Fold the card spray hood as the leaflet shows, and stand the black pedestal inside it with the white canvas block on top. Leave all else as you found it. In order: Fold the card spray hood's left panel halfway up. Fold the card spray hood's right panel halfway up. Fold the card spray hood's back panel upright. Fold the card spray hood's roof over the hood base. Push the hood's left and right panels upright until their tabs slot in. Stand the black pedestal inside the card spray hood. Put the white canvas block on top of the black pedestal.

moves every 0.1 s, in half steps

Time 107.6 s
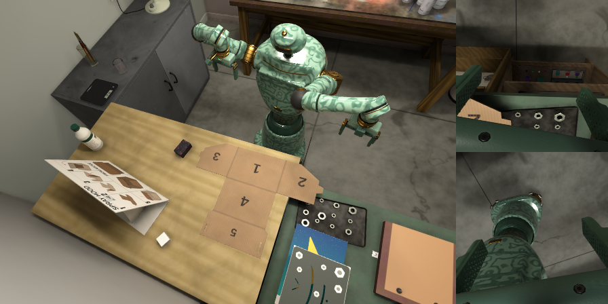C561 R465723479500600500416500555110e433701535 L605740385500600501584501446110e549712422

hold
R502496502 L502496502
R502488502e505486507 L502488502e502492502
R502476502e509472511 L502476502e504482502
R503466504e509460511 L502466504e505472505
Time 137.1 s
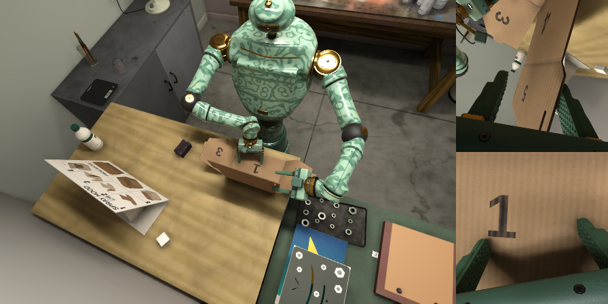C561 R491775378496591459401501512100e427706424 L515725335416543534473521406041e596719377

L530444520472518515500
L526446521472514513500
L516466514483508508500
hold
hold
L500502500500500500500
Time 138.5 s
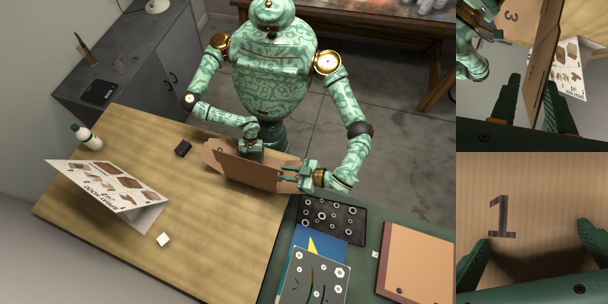C561 R491775378496591459401501512100e427706424 L519716339416542534464503407026e602717378

L490504483500502500472
L488504480500502500500
L490504487
hold
L496504500500502500500
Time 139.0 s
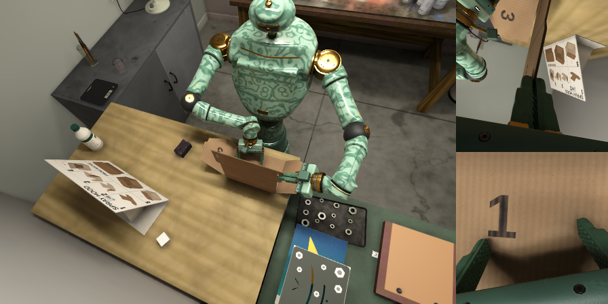C561 R491775378496591459401501512100e427706424 L518716336416542535463503407002e597715376

L498504504494502501500
L501504508485500504500
L502506514477500509500
L506506519471500511500
L506508521468500512500
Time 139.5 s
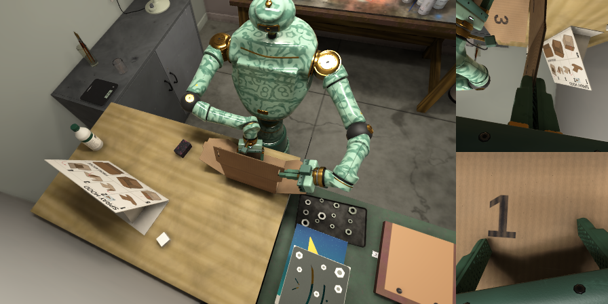C561 R491775378496591459401501512100e427706424 L519716339413541527463483409002e602720379

L506510521468500512500
L506514519468500512500
L506516519466500512500
L504518517466500512500
L504520517468500512500
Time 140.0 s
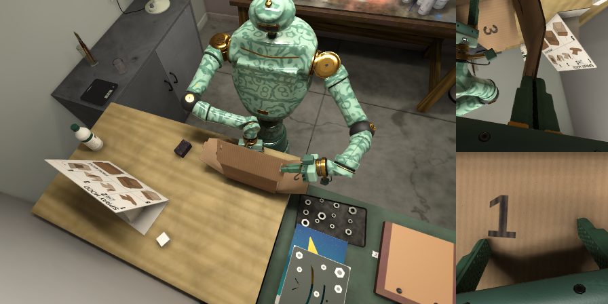C561 R491775378496591459401501512100e427706424 L521718344408537515468451419002e609729387

L504522517468500512500
L504522515468500512500
L504524515470502513500
L504526515471502511500
L505526513471500511500
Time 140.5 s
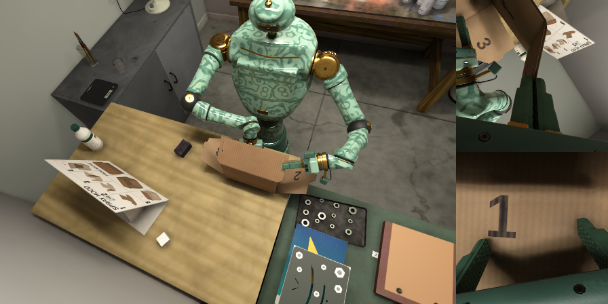C561 R491775378496591459401501512100e427706424 L523722349404528504476425439002e612740397

L503528510471500511500
L503528510471500511500
L503528508473500511500
L502522504485502504500
L500512500498502500500
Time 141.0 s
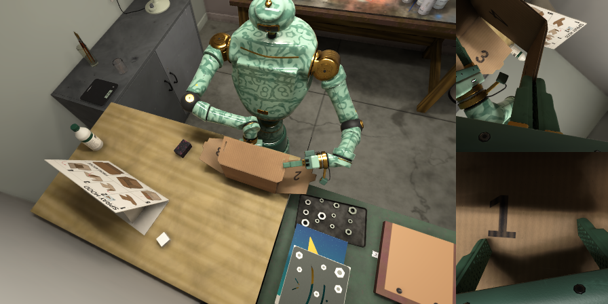C561 R491775378496591459401501511100e427706424 L524726351402519499484411458002e610750406

hold
hold
R500496500
R501476506504498500500
R508448533503502492500
R512432566504506482504
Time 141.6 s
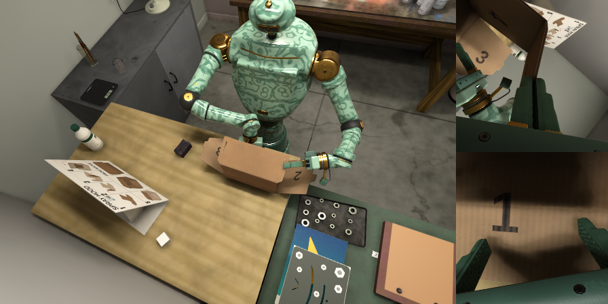C561 R492772379497592460401502511101e426703424 L524726351402518499484411458002e610750406

R503428575505508478500 L498508504
R488430569505508474505
R465436558508510471500
R442440547508512469500
R425444539508512467500
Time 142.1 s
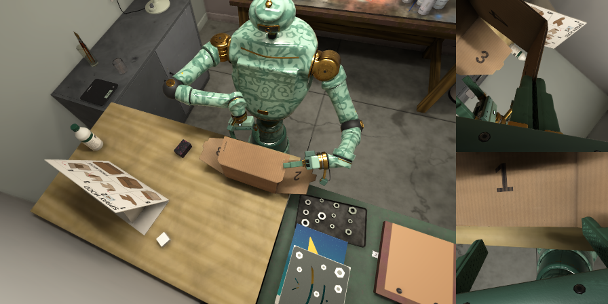C561 R486752398518592464406527521110e407695438 L524726351402518499484411458002e610750406

R417448534508512465500
R416462530508514465500
R416478526508514465500
R417498520508512465500
R420512511506514466500
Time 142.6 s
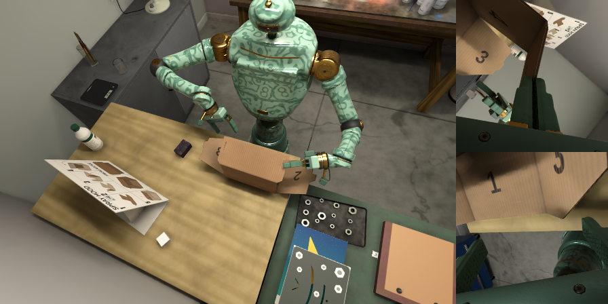C561 R463744406543584467423553534110e387697474 L524726351402518499484411458003e610750406

R429516489504516470500
R436514464501516476500
R448508433498516482500
R458500410495518487500
R471488404493518489500
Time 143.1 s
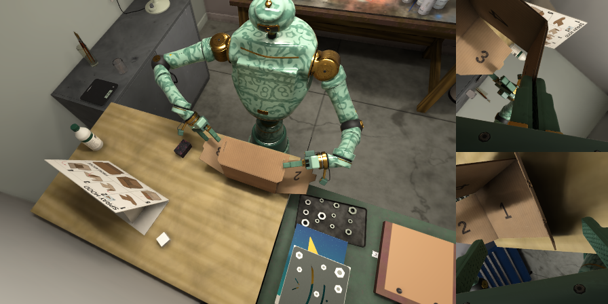C561 R447746393555573459442568544110e386702481 L524726351402518499484411458003e610750406

R487474406490516487500
R513454421484510484500
R538440434480506481497
R559444449482504482500
R568458458486502486490
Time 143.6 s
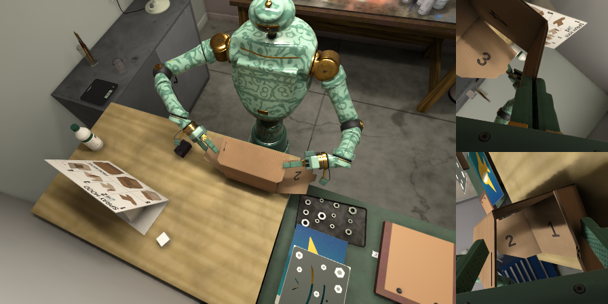C561 R452734373561557445458582539107e389704470 L524726351402518499484411458003e610750406

R561482465491500493500
R548504471496500498474
R529516479
R512516487502500500500
R503510494
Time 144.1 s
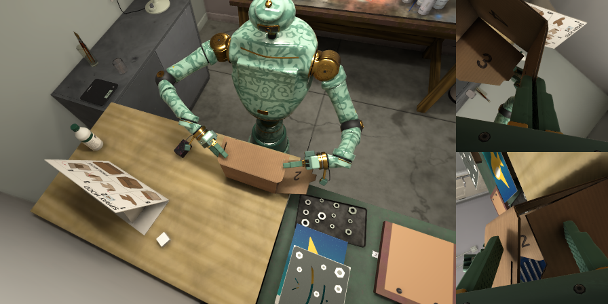C561 R463734367563554444460584536071e393706461 L524726351402518499484411458003e610750406

hold
hold
R500500500500500500495
hold
R498502500
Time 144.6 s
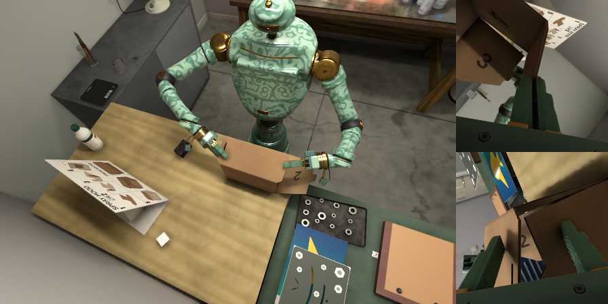C561 R463734366563554444460584536067e393706460 L524726351402518499484411458003e610750406

hold
hold
hold
L500500500500500500500
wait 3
L500500500500500500500
hold
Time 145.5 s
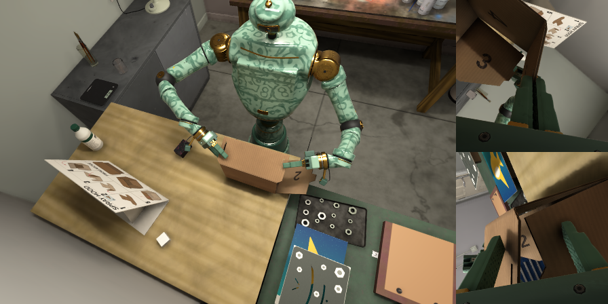C561 R463734366563553444460585536067e393706460 L524726351402518499484410459002e610750406

hold
hold
hold
L500500500500500500500
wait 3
R496506498 L500500500500500500520
R495508493500502500500 L504500498502500498532
L532504486505500495500
L558510473501502490507
